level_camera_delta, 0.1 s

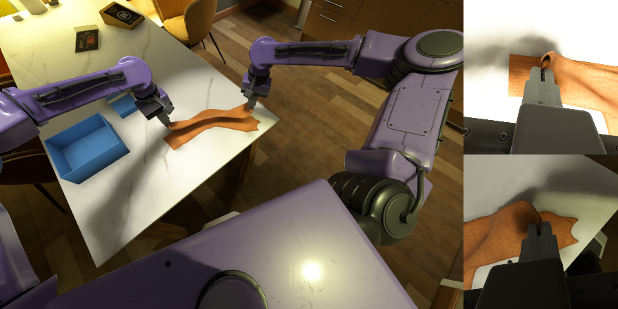R 78 496 472, -6 100 1, 97 6 -22, 3. L -246 495 389, 4 100 4, 74 -5 67, 2. Base. Head -23 63. Camera 1314, 0 89 45, 100 0 0

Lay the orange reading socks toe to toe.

R507527476501500505502 L505527475504499495498 B500500500
